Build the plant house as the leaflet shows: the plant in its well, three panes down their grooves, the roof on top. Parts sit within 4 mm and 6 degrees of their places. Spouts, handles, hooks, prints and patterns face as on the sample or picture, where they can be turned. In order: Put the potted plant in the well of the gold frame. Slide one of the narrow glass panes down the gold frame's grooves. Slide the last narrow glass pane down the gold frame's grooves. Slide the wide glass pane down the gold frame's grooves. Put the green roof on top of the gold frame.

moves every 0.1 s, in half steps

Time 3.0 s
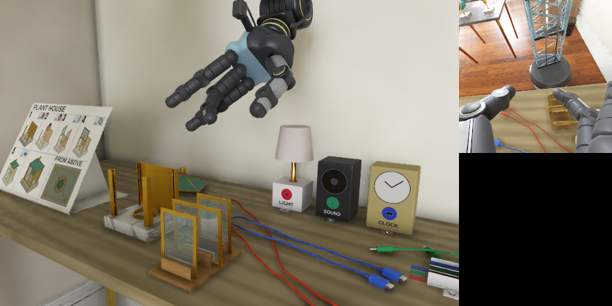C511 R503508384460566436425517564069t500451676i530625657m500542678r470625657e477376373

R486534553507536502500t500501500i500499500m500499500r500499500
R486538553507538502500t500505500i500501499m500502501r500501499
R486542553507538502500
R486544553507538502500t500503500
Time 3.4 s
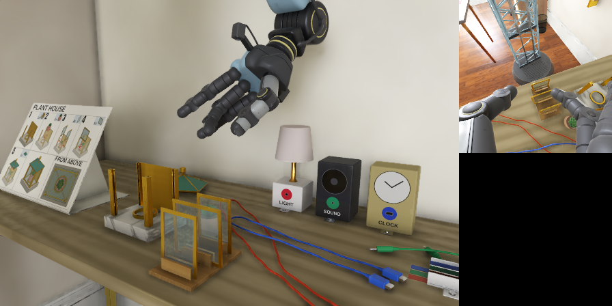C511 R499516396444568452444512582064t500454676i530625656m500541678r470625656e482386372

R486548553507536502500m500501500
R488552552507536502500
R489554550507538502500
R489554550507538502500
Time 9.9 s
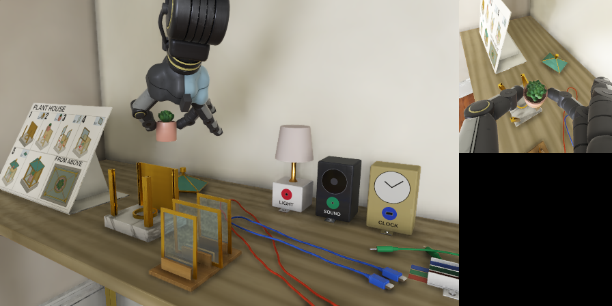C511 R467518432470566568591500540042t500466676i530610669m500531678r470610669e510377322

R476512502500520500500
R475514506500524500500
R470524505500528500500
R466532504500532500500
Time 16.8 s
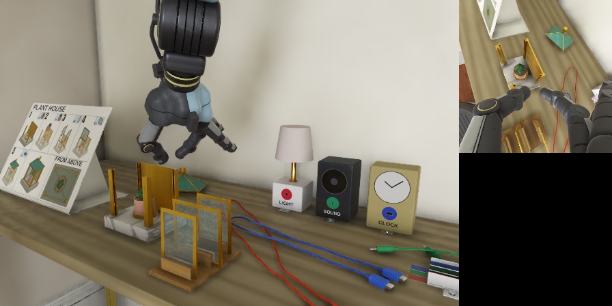C511 R474532418479580556585486551015t500479676i530621661m500517677r470621661e499369339

R533506474489478490500t500503499i500502498m500497499r500502498e544520426
R529506483492484492500t500500501i500503497m500502501r500503497e538524435
R523508486494488491500e502500493
R523508484491486490500e463470552
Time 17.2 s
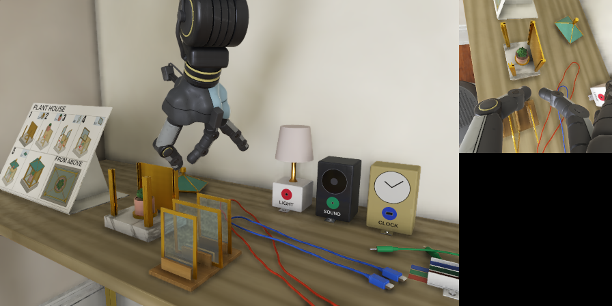C511 R481533413479585548576484563014t500480676i530624658m500517677r470624658e505371329

R524512478489480488500i500501499r500501499e445462579
R534520469487474487500e445470581
R539522466486476485500e450482574
R534524471486478485500e456492564
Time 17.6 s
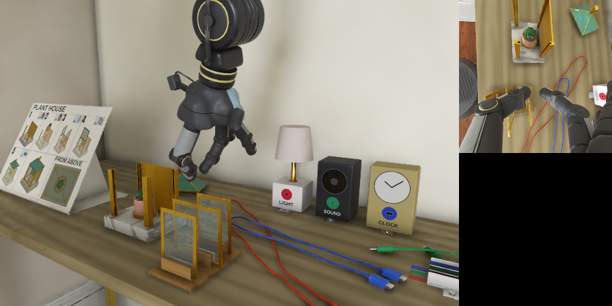C511 R488537407480591537563483576015t500479676i530624657m500517678r470624657e495365344

R522518480489484488500
R515510486492490492500
R508504492
hold
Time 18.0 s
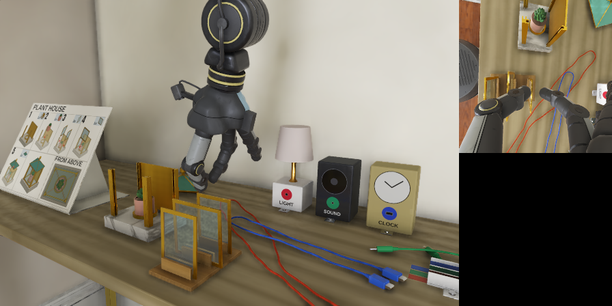C511 R492540403483594530555484582015t500479676i530624657m500517678r470624657e490365351

hold
hold
hold
R500512500500498500500
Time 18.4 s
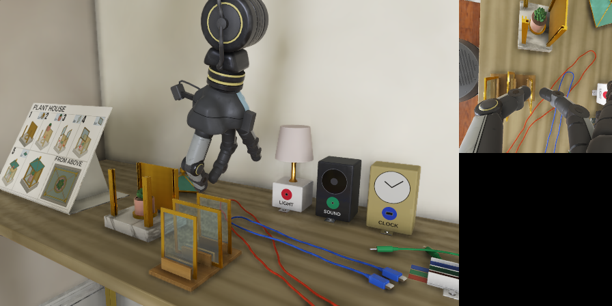C511 R492540403483594530555484582015t500479676i530624657m500517678r470624657e490365351

R500522500502498500500
R500530500
R501530498
R498526500
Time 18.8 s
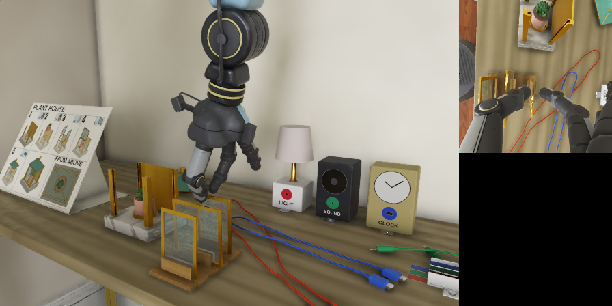C511 R492546403483594530554483582015t500479676i530624657m500517678r470624657e494371350

R498522500
hold
hold
R500500500
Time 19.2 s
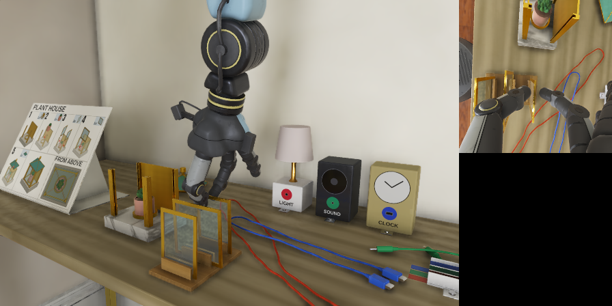C511 R492549403483594531554483582015t500479676i530624657m500517678r470624657e496374349

Rt500503499m500499500
R500500500t500506499m500496500
Rt500506500
Rt500505500m500496500
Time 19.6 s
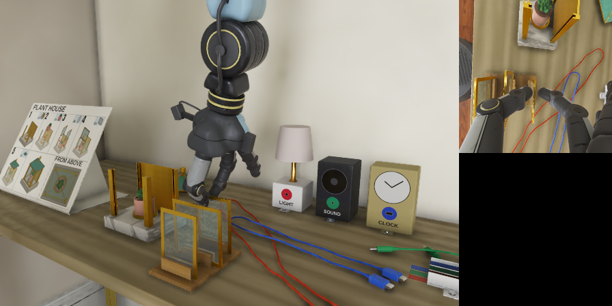C511 R492549403483594531554483582008t500483676i530624657m500515678r470624657e496374349

Rt500505500m500496500
Rt500505500m500496500
Rt500505500m500496500
Rt500501500m500499500
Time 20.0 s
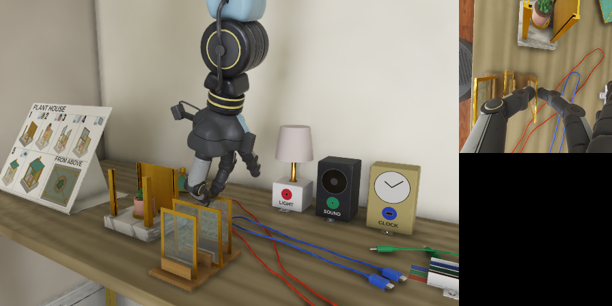C511 R492549403483594531554483582000t500488676i530624657m500512678r470624657e496374349

Rt500504498i500498502m500492497r500498502
Rt500509495i500493506m500484492r500493506
Rt500513493m500479489
Ri500492506m500480490r500492506
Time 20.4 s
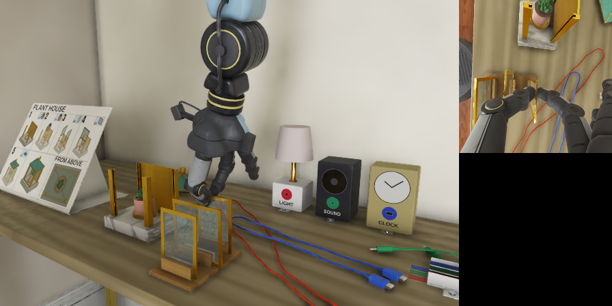C511 R492549403483594531554483582000t500489675i530619662m500510677r470619662e496374349

Rt500513494i500492506r500492506
Ri500492506r500492506
Ri500492505r500492505
R500496500i500492505r500492505
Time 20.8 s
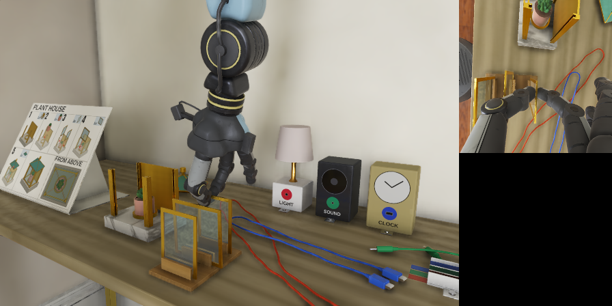C511 R492549403483594531554483582000t500489675i530609669m500510677r470609669e496374349

R500482500i500492505r500492505
R500466500i500492505r500492505
R498452500i500492505r500492505
R495448503500504500500
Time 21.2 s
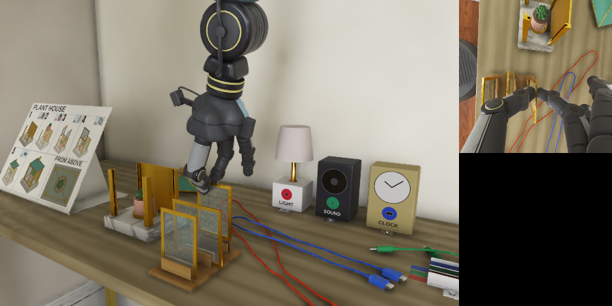C511 R492541404483594531555483582000t500489675i530600674m500510677r470600674e493368349

R488452511498510500500
R481462517498516500500e467462516
R472460527498522499500e468462514
R467452533496528499500e467456508
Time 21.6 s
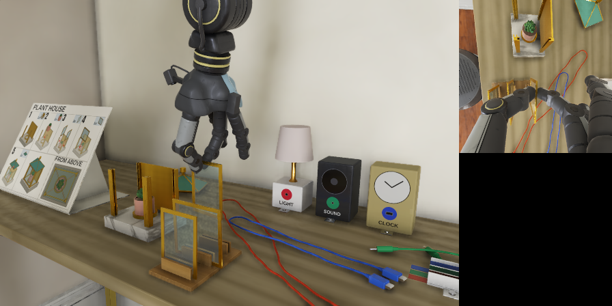C511 R488533407487594531564484575000t500489675i530598675m500510677r470598675e487359351

R461448536496532501500e466456504
R459450534496536501500e469458499
R459450536498536500500
R459454536498534500500e504480474
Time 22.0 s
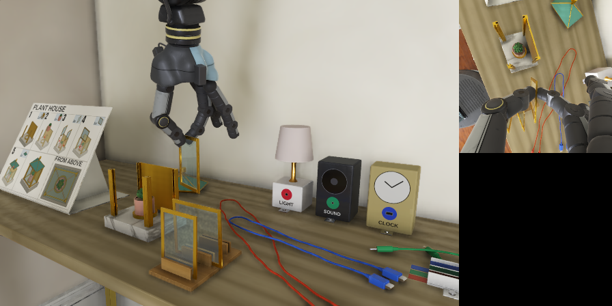C511 R480522415495595532581485557000t500489675i530598676m500510677r470598676e482350349

R461458536498534500500
R459462536498536500500
R461466536498536500500
R461470534500534500500e489494507
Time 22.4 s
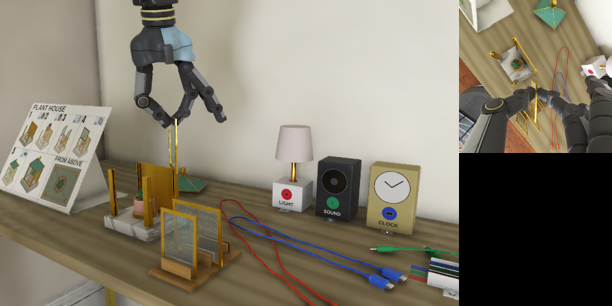C511 R470513424504595530595486530000t500489675i530598676m500510677r470598676e482347346

R459474534500534500500e488498511
R460476532500534500500
R460480532500534502500
R460484532500536500500
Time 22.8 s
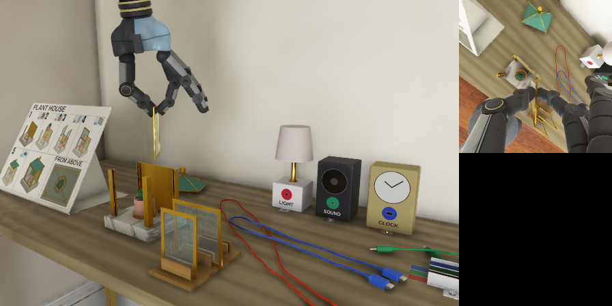C511 R462508430511595528599487504000t500489675i530598676m500510677r470598676e478347350

R462488532500536500500
R462492530502536500500
R462496530502534500500
R462498530502534500500e478514536
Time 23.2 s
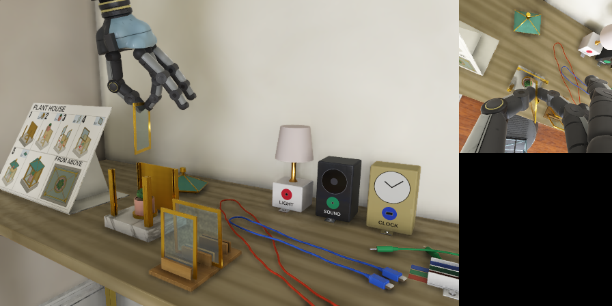C511 R454507437519595525596487477000t500489675i530598676m500510677r470598676e472348358

R463502527502534500500
R463506525502534500500
R463504527502534500500
R467504524502530500500
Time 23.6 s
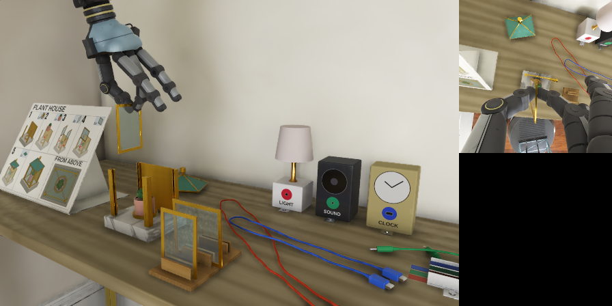C511 R446508443525595521587488452000t500489675i530598676m500510677r470598676e467351366

R476506518502522500500
R484510512502516500500
R491516506500510500500
R497524503
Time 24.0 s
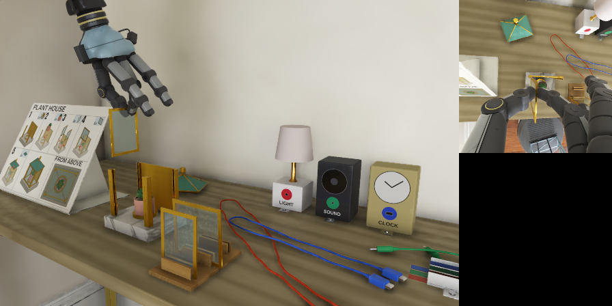C511 R443511445527594518581488443000t500489675i530598676m500510677r470598676e464355371

R498524500
R498518500
R498508500
hold
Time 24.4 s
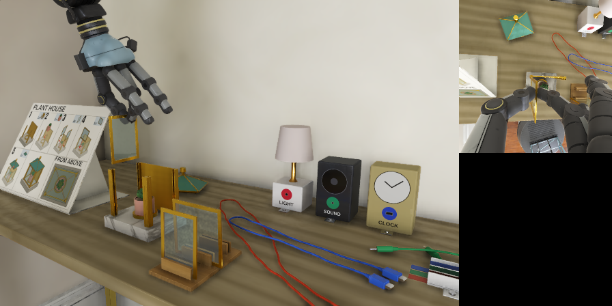C511 R442514445527594519582488443000t500489675i530598676m500510677r470598676e464358374

hold
hold
R502502500500502500500
R502506500498502500500
R500510500496502499500
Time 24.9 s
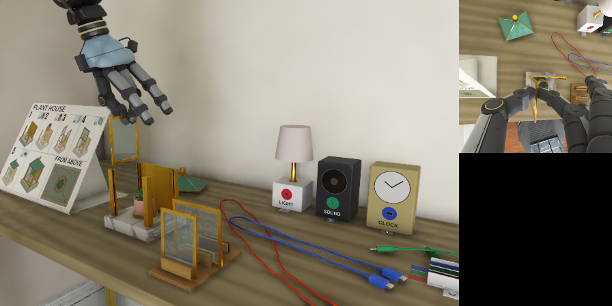C511 R443515445527595518581488443000t500489675i530598676m500510677r470598676e464359374

R500510500
R500510500
R502510500
R502510500
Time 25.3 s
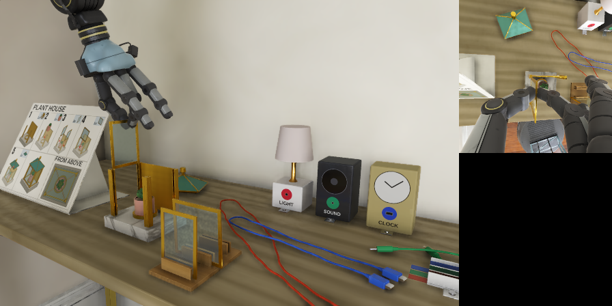C511 R443518445528595516581486442000t500489675i530598676m500510677r470598676e463361375

R500506500
hold
hold
R500516498
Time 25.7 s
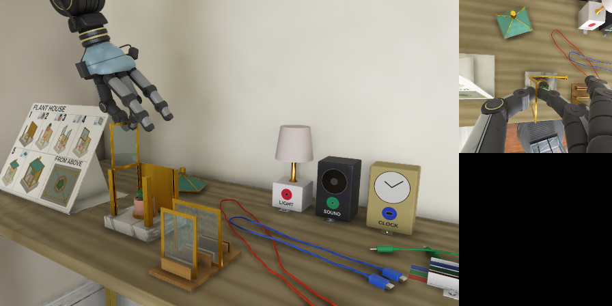C511 R443519445528595517581486442000t500489675i530598676m500510677r470598676e463361376

R500534500
R498552500
R500562500e509554522
R500568498e509560522
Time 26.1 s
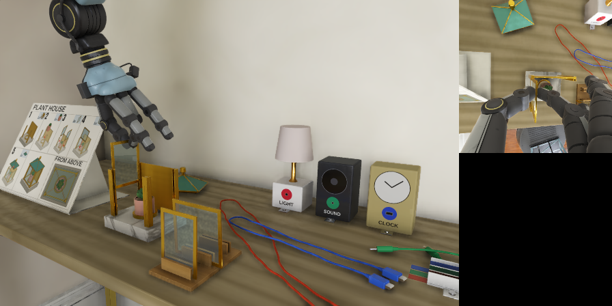C511 R443531445528595516581486442000t500489675i530598676m500510677r470598676e464370380

R501568498e505556521
R500556500e500546518
R500540500
R500528498
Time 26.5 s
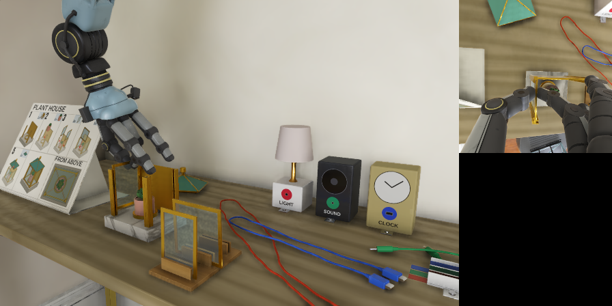C511 R443542445528595516581486443000t500489675i530598676m500510677r470598676e465380384

R500520500
R500510500
R502502500
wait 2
Rt500507498m500490496
R500498500t500500499m500499500
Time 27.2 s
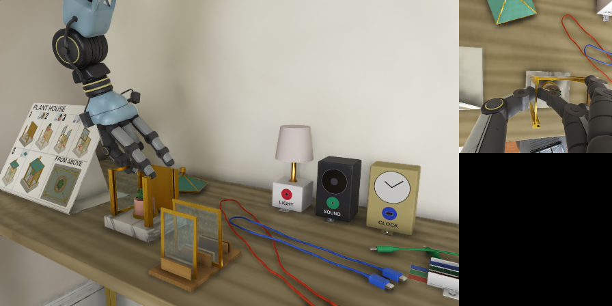C511 R443544445528595516581486443000t500489675i530598676m500510677r470598676e465383385

Rt500499500m500501500
hold
Rt500499500m500501500
Rm500501500
Rt500495500i500502499m500504500r500502499
Rt500493500i500514492m500505500r500514492
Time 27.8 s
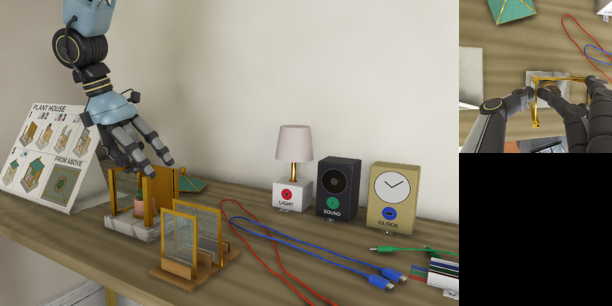C511 R443544445528595516581486442002t500487676i530598676m500512678r470598676e465382385

Ri500515491r500515491
R500496498t500498500i500514491m500502500r500514491
R500480498t500498500i500510493m500502500r500510493
R502468500i500510492r500510492
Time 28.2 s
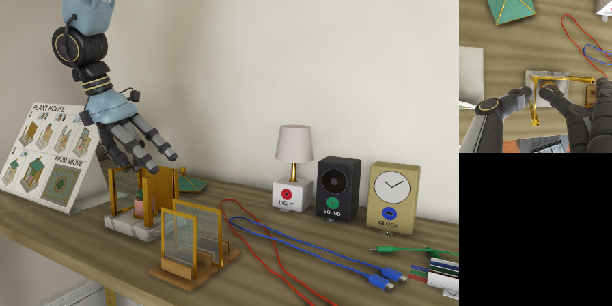C511 R443542445528595516581486443012t500481676i530615666m500516678r470615666e465381384

R505468495500496500500i500508493r500508493
R507474488500490500500
R513482478500484500500i500505496r500505496
R520488471500480502500i500503497r500503497
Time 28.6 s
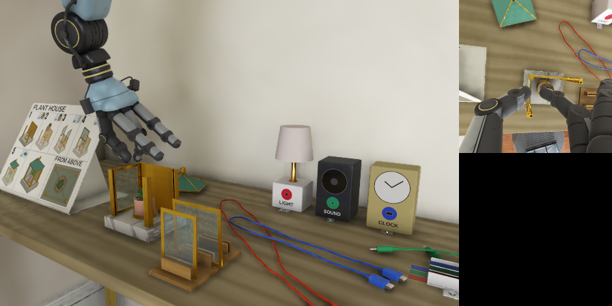C511 R444537443527595519584486448014t500480676i530619662m500518678r470619662e466375381

R526490461500472502500i500504497r500504497
R528490454500466500500i500505496r500505496
R532488451500466500500i500505496r500505496
R532490451500466500500i500505496r500505496
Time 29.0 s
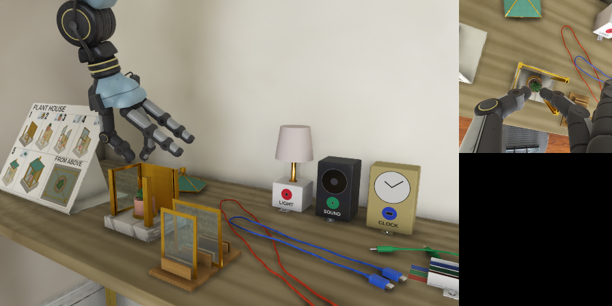C511 R450534434522595524594486469015t500480676i530623659m500518678r470623659e472368373

R532492451500464500500e540480453
R532494451500464500500
R531496449500466500500
R529496450500466500500
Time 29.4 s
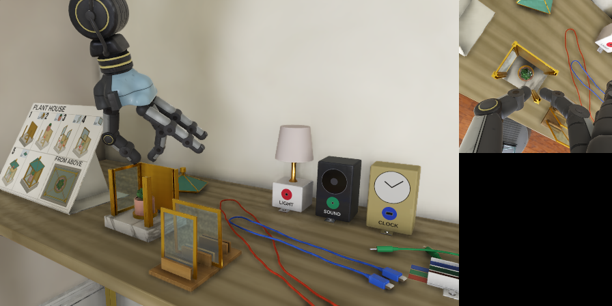C511 R457533423515595529599486496015t500480676i530624657m500518678r470624657e480365363

R530496452500466502500
R531500449500466502500
R531502449500466500500
R529504450500464500500
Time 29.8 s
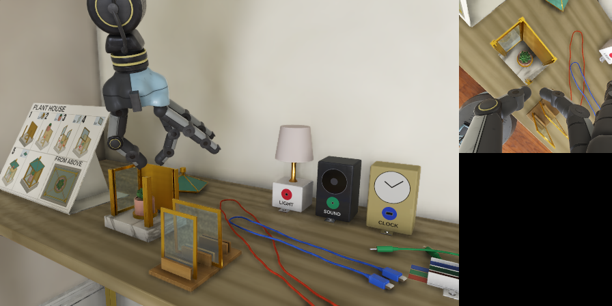C511 R463533414507595532597486518015t500480676i530625657m500518678r470625657e488362352

R529504450500464502500
R531506447502466501500
R531508447502466500500
R529510450500466500500
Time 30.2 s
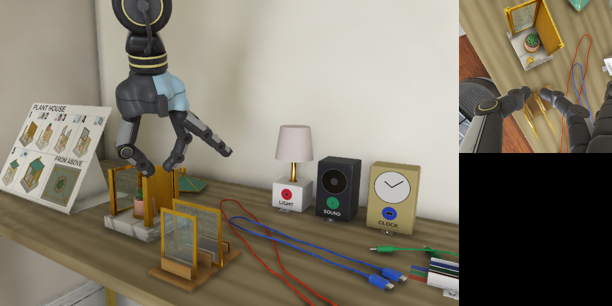C511 R470534401498594533587486547015t500480676i530625657m500518678r470625657e496363340

R529512450500466500500
R529514450500466502500
R531516447500466502500
R529516448500466500500
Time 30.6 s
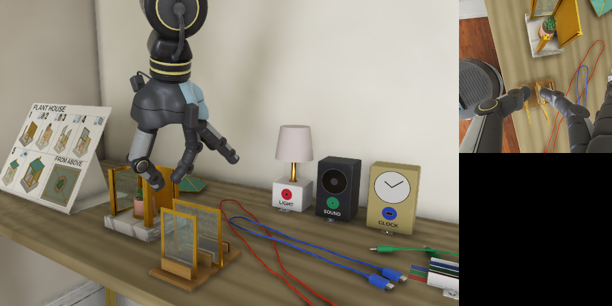C511 R476537390489594532572486568015t500480676i530625657m500518678r470625657e502365330

R526514455500468500500
R524512461500474500500
R518508471500480500500
R510506481500488500500
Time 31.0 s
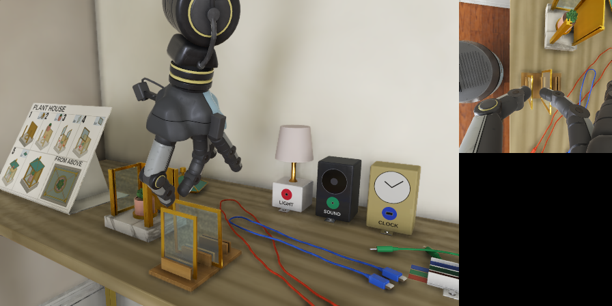C511 R481540381483594529556485581015t500480676i530625657m500518678r470625657e506367323

hold
R500500498
hold
hold
R498512500
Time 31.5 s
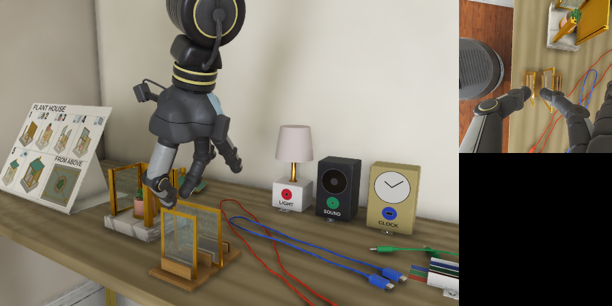C511 R481540380482594529555485582015t500480676i530625657m500518678r470625657e506367322

R499522502
R500528502500500498500
R500530500
R498528500
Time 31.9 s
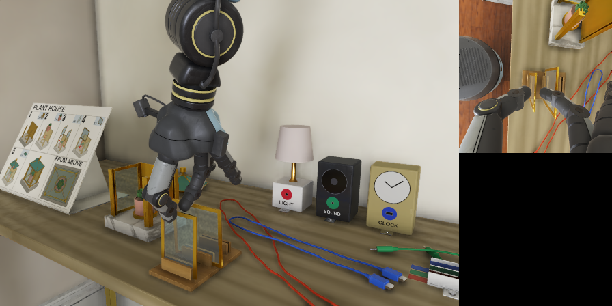C511 R481547381483594528555485582015t500480676i530625657m500518678r470625657e508372324

R500522500
hold
R500504498
hold
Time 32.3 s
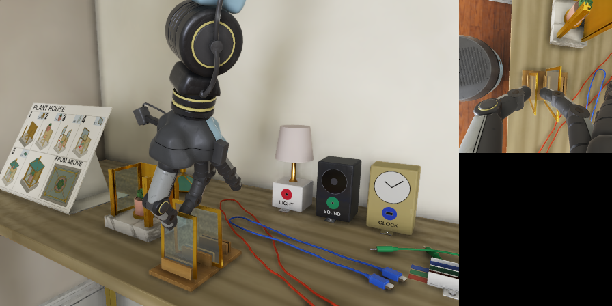C511 R481549380483594528555485582015t500480676i530625657m500518678r470625657e509375325

R500500500t500503500m500498500
Rt500504500m500496500
Rt500504500
Rt500504500m500496500
